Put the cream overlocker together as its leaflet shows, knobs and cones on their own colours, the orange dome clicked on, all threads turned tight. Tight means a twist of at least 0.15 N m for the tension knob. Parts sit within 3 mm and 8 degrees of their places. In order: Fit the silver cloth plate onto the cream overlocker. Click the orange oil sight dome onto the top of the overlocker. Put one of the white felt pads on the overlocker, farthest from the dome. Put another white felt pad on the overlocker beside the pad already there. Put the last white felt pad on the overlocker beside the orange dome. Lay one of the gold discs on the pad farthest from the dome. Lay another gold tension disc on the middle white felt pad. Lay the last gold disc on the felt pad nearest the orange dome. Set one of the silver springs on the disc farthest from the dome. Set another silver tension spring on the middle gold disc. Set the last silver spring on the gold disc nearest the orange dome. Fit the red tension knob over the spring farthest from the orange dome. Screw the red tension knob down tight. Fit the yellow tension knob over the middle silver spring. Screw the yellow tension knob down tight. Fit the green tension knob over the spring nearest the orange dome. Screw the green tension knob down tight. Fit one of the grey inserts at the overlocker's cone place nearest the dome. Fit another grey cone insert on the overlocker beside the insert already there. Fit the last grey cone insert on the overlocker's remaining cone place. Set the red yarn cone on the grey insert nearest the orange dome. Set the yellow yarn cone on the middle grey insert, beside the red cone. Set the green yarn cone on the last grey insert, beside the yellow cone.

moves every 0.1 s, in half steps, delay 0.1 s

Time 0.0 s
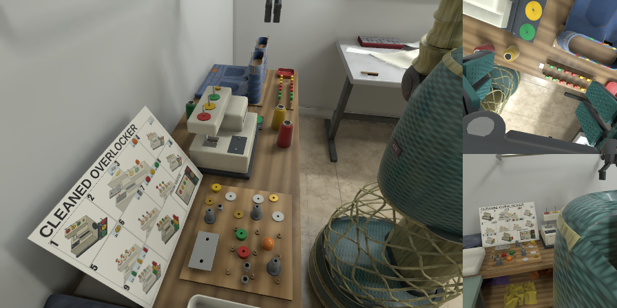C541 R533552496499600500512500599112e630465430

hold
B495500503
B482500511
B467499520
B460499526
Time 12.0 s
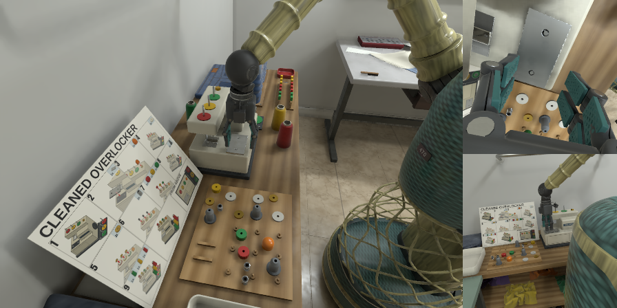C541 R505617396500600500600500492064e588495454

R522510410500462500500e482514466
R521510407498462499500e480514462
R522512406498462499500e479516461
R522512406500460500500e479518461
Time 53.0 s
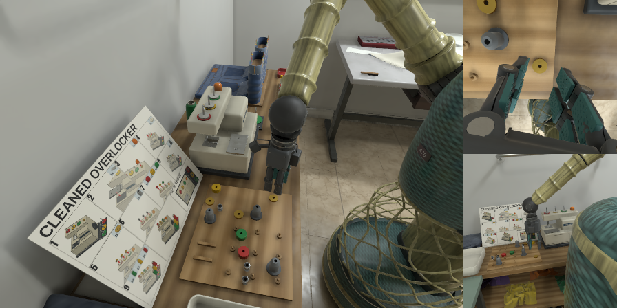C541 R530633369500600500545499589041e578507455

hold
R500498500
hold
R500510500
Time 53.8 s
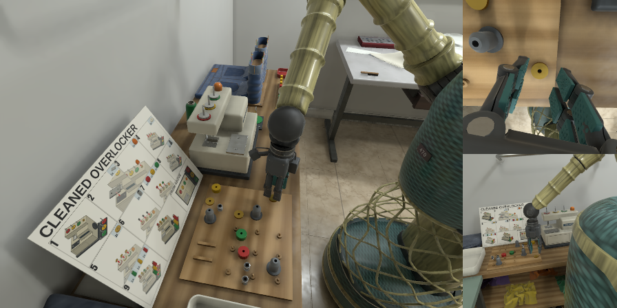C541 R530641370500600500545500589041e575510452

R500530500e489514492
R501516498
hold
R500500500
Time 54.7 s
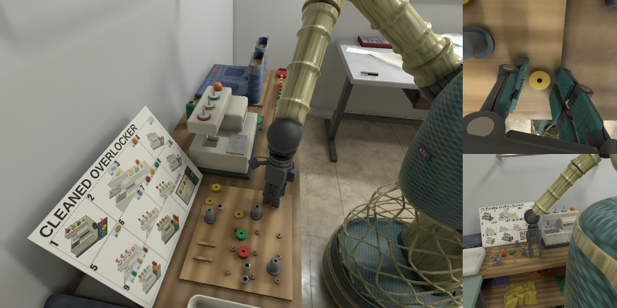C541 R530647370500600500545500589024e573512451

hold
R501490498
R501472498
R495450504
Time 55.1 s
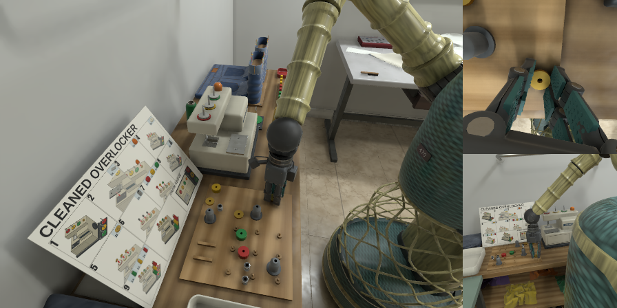C541 R530644369500600500545500589023e574511451

R484430513e522478535
R467418526e521482547
R454416538e520486551
R442416545e519490550
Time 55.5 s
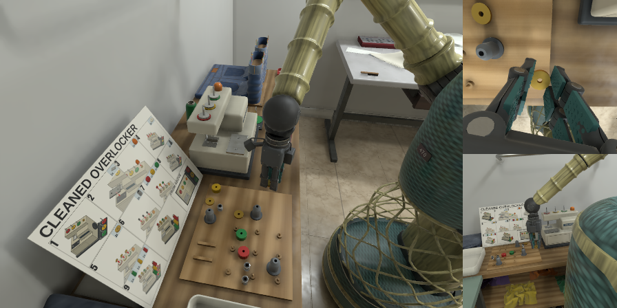C541 R524628375500600500545500589023e579506460

R437422548e514496546
R434426552e510500541
R433430553e509502536
R432430555e507502529
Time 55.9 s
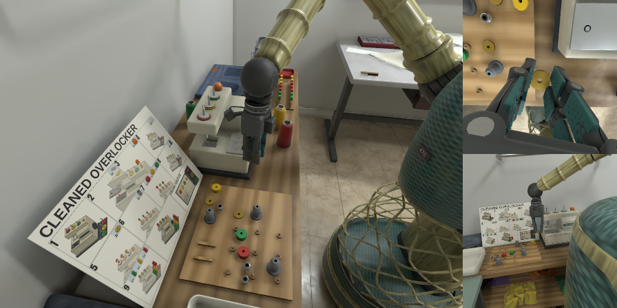C541 R510611386500600500545500589023e581506469

R430430554e504504525
R430430554e502506518
R430432554e500506514
R429432555e496508509
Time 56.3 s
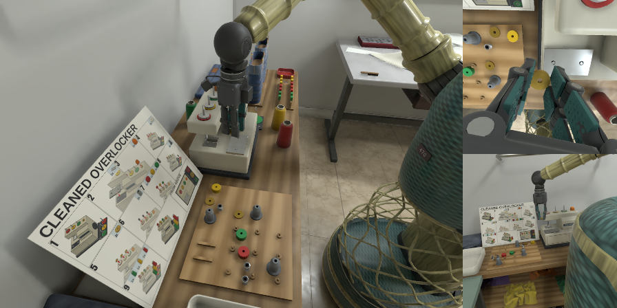C541 R495596397501600500545500590023e582508474

R429434555e492510504
R430444554e490514500
R436456550e487516498
R451478539
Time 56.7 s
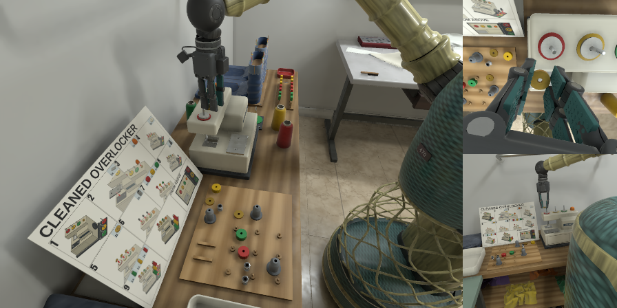C541 R480584409501600500545500589023e579511475

R468502524
R485514511
R496514502
R501510498
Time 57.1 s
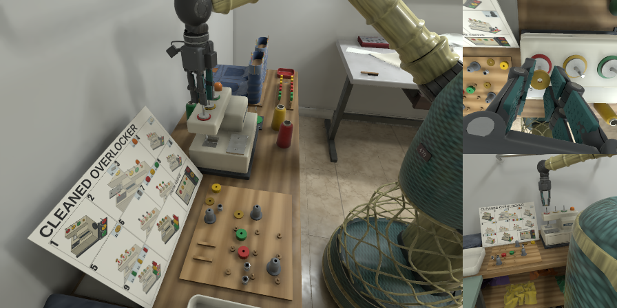C541 R475585413501600500545500589023e577513474

hold
hold
hold
R500504500
R500508500
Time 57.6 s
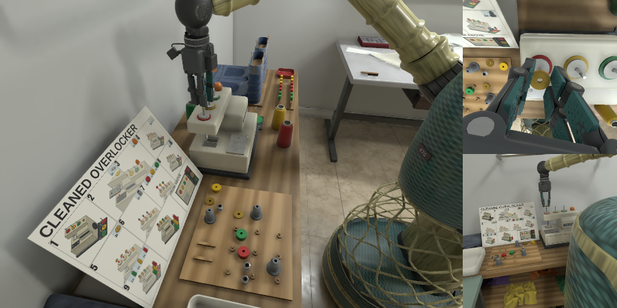C541 R476586412500600500545500589023e577513474

R500510500
R501512498
R501518498
R500524500
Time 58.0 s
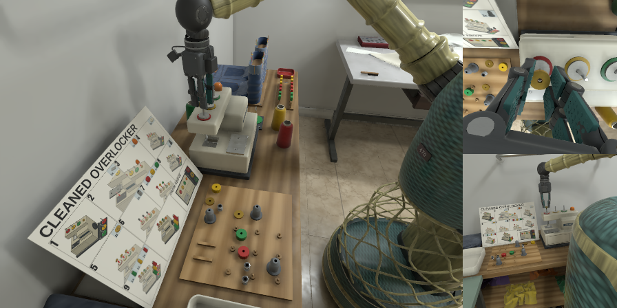C541 R476588412500600500545500589023e577514474

R500530500
R500530500e494514508
R500524500
R500518500
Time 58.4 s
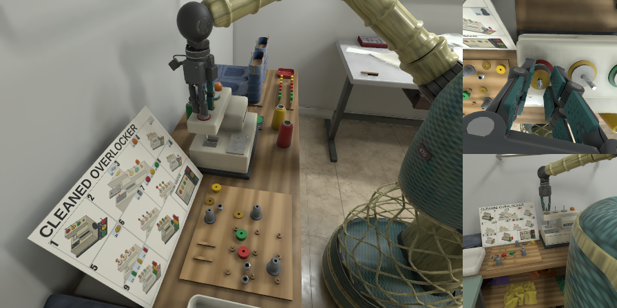C541 R475595412500600500545500589023e575516475

hold
R501502498
hold
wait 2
R500500500500500500515
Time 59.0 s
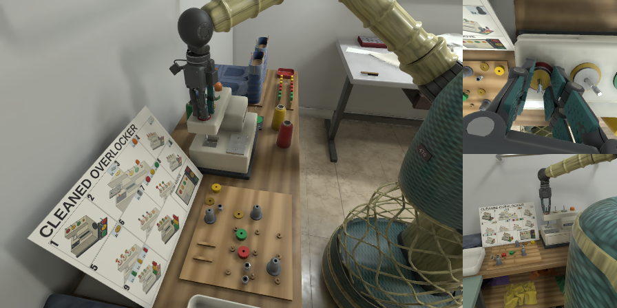C541 R475596412500600500545500589023e575516475

hold
hold
hold
R501496498
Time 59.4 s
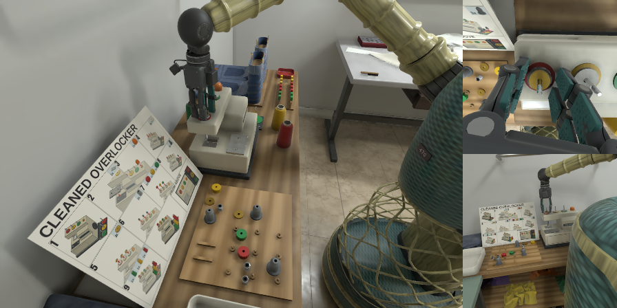C541 R475596412500600500545500589039e575516475

R501482498
R501462498
R501446496
R501442488e509484491
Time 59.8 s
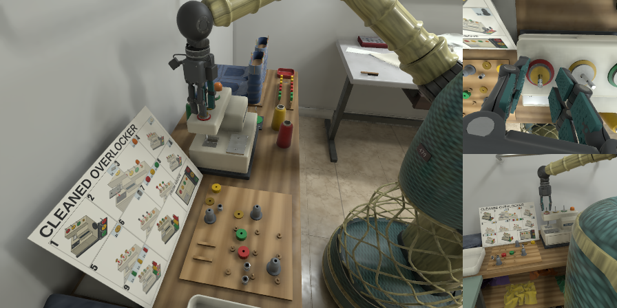C541 R476589412500600500545500589039e577514474

R504456463e502488477
R506476436e494492459
R508496408500498500500e487498445
R509508396e483502437
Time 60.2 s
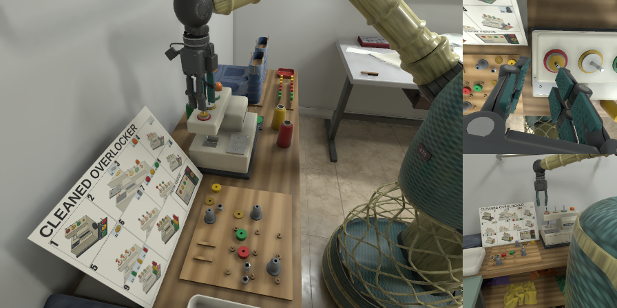C541 R477583400500600500544500590039e576512466

R510524395500496500500e480508435
R509536396e479512436
R508556408500498500500e476522444
R508574423500498500500
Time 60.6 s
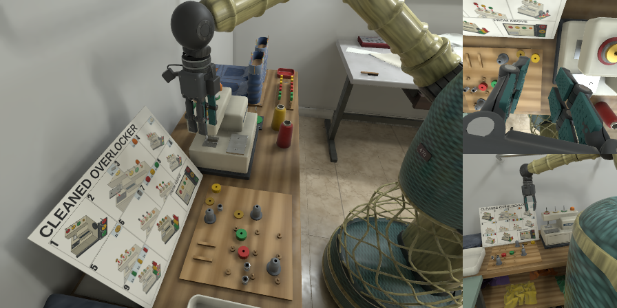C541 R479591378500600500543499591039e571515452

R506590443499496502500
R505596457499496502500e476534476
R505604469e472542485
R502606480500498500500e472544488
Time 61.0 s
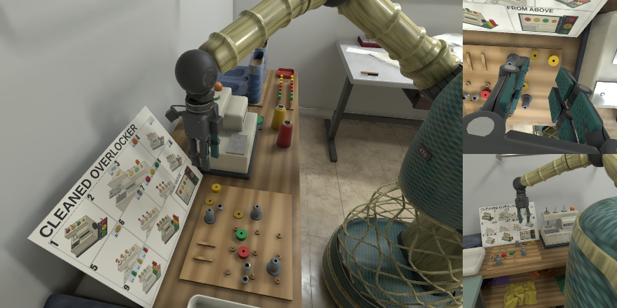C541 R480612368500600500540500591039e565523446

R501602488e477542491
R502592494499498502500e479538495
R501568498
R502546501
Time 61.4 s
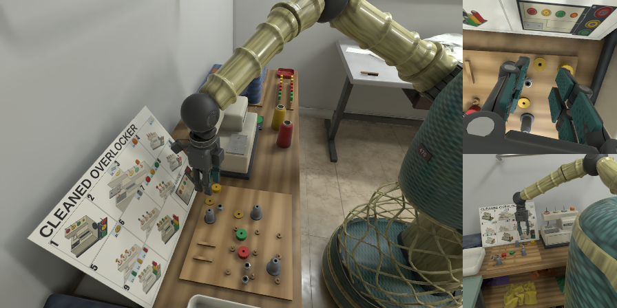C541 R480631366500600500539500592039e561531444

R503520500
R501506498
hold
hold
R502518501
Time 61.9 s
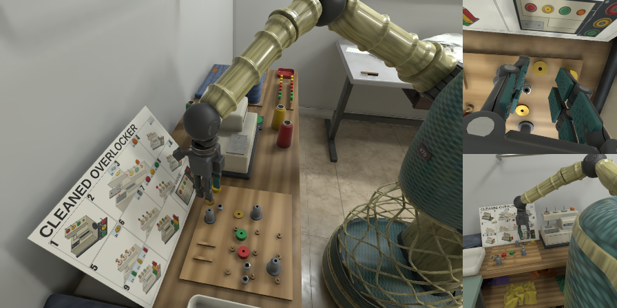C541 R480634366500600500539500592039e560532444

R502538501
R502550501
R500548500e488528499
R500536500
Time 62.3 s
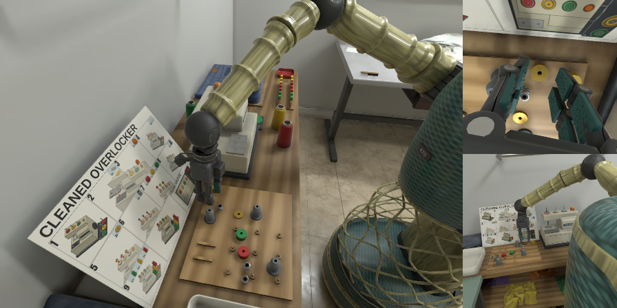C541 R480642366500600500539500592039e558536443

R500524500
R500510500
hold
hold
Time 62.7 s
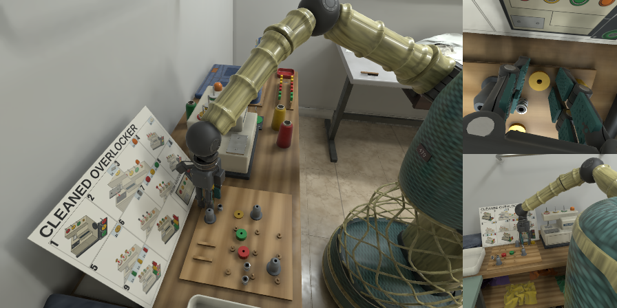C541 R480647366500600500539500592039e558538443

hold
R500500500500500500483
hold
hold
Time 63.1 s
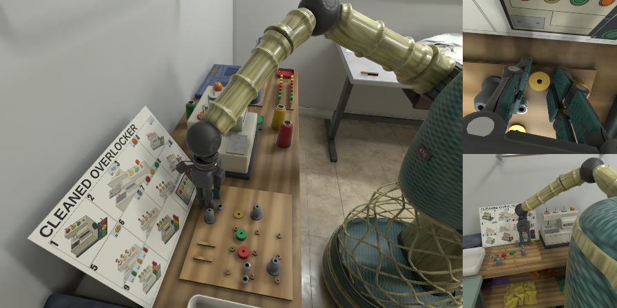C541 R480647366500600500539500592023e558538443

hold
R501490498
R501472498
R502446504
R505422511e518462520
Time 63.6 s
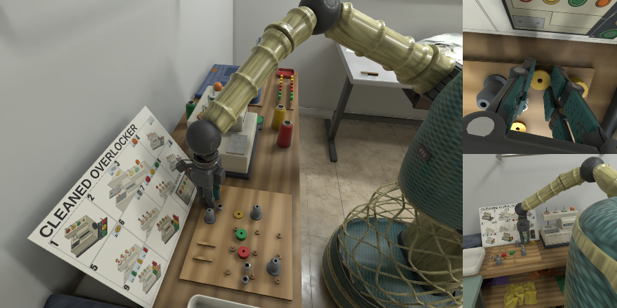C541 R480643366500600500539500592023e559534443

R509404521e525452530
R518398534500502500500e533442540
R522396545e540438548
R526398553501502498500e542440551
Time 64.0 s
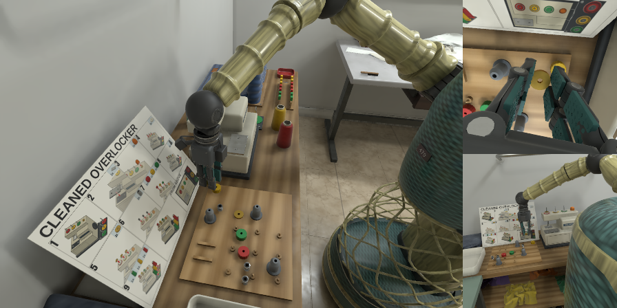C541 R483623372499600500540500592023e566522452

R529402557500502497500e544444553
R529404557500504497500e546446552
R526404560e546452552
R524406563501502498500e545458554
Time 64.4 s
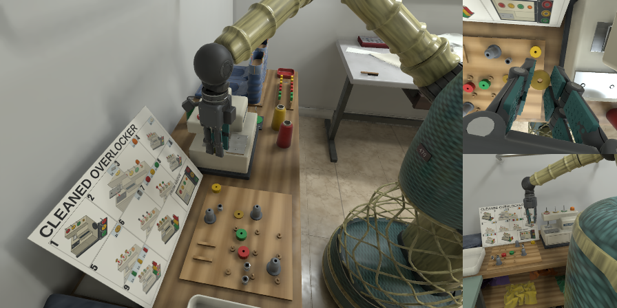C541 R489602384500600500542500591023e576511463

R512418574501502498500e541468556
R494436589e533482557
R478458602500504500500e523498555
R464478607e510512551
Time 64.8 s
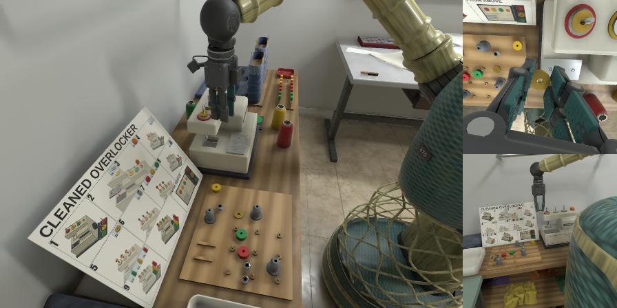C541 R490585401500600500543500590023e583506476

R458492602e501520544
R458500595501502498500e496520537
R465504578e495520528
R475506556
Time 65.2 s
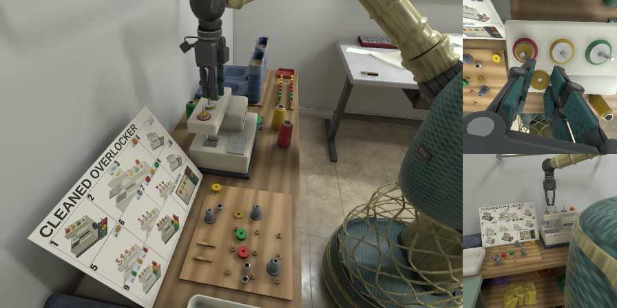C541 R481584423500600499545500589023e583511484

R487508530
R496510509
R500508500
R501504498502500501500
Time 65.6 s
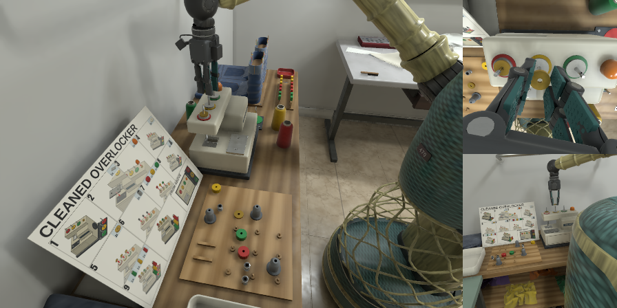C541 R479586428500600500545500589023e583512486

hold
hold
hold
R500504500
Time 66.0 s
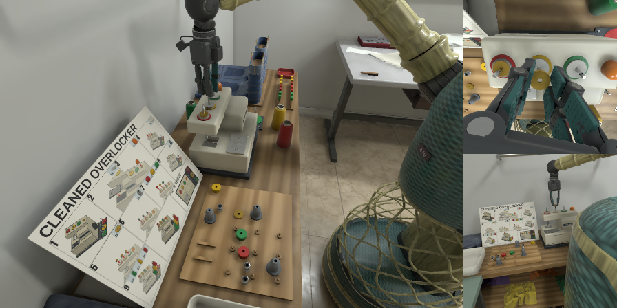C541 R479586428500600500545500589023e583512486

R501508498
R501510498
R500510500
R500518500
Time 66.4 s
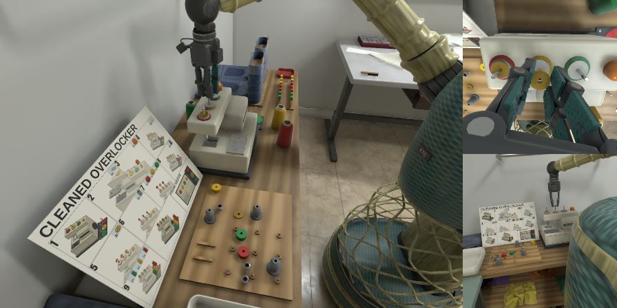C541 R479588428500600500545500589023e582512486

R500526500
R498530499
R501530498e493514507
R501526498
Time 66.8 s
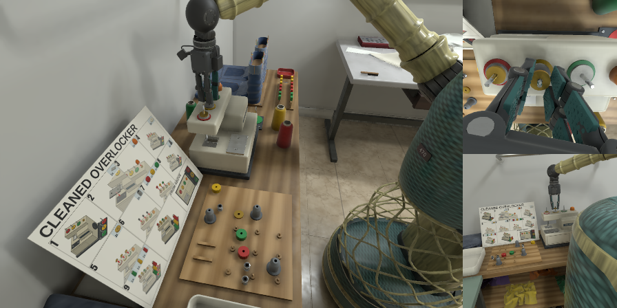C541 R479594428500600500545500589023e581514486

R500518500
R500508500
R501502498
hold
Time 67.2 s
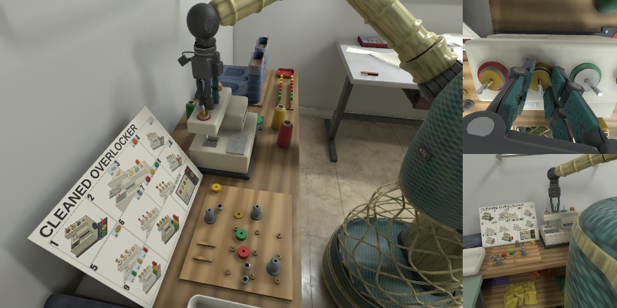C541 R479597428500600500545500589023e581515487

hold
R500500500500500500515
hold
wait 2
R501488498
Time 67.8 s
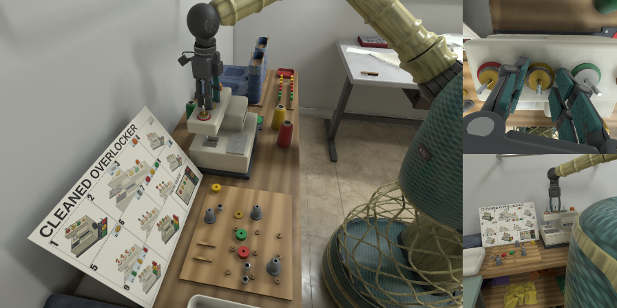C541 R478597428500600500545500589038e581515487

R501470498
R501454496
R502444494e509486494
R507450476
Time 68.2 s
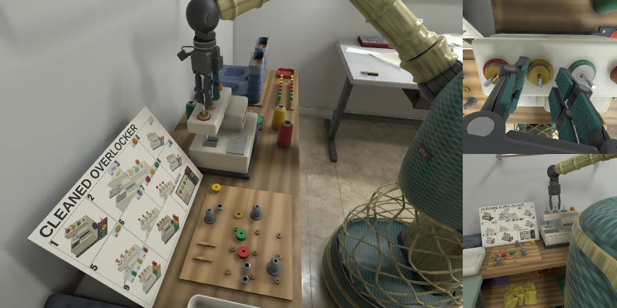C541 R479590428500600500545500589038e582512486

R515464447
R526480418500498500500
R531492400e495482455
R535502395500498500500e491488454
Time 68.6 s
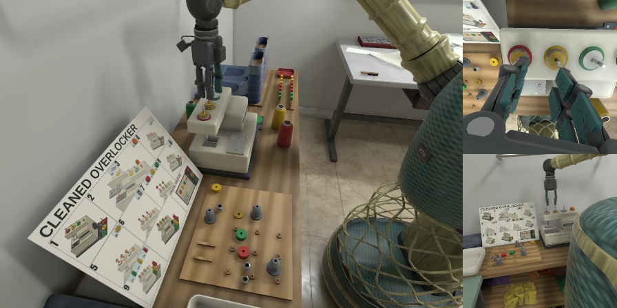C541 R483583415500600500544500590038e583508478

R533510394e490490449
R533512394498498499500e490490444
R536516393e490492441
R535522395500496500500e487496442
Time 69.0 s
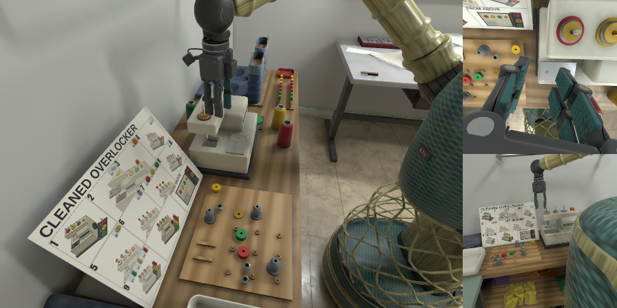C541 R490585392500600500543500590038e581506466

R532530398e485500441
R531544404e484506442
R529558410498498499500e480512445
R525570420e478520448
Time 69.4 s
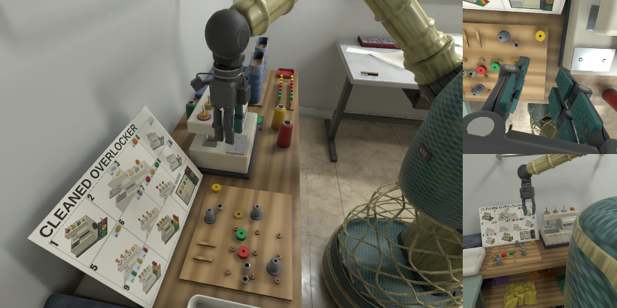C541 R497593371500600501542499591038e577507453

R521582432499496502500e476526454
R518594447e473532462
R515602462e471534468
R508602474498498499500e470538474
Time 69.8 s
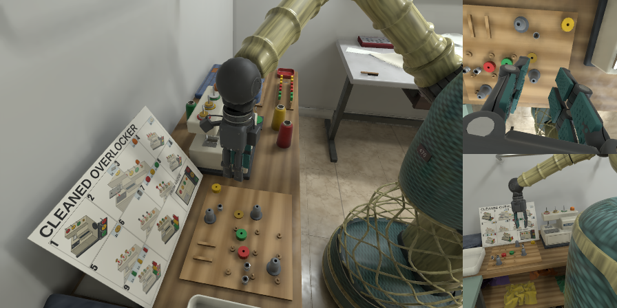C541 R501612357500600501540500592038e572513444

R505600486e472540480
R503584495e478534487
R504560498e483526493
R500532500
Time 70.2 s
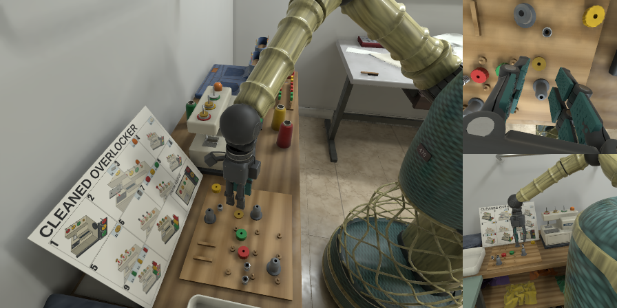C541 R502631355501600500539500592038e567521440

R500512500
hold
hold
hold
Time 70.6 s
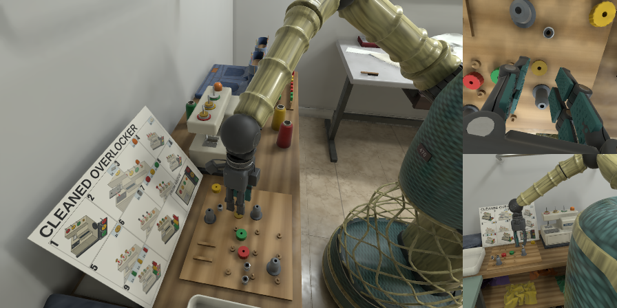C541 R502634355500600500539500592038e566521440

R500520500
R500540500
R501550498
R501546498e487522494
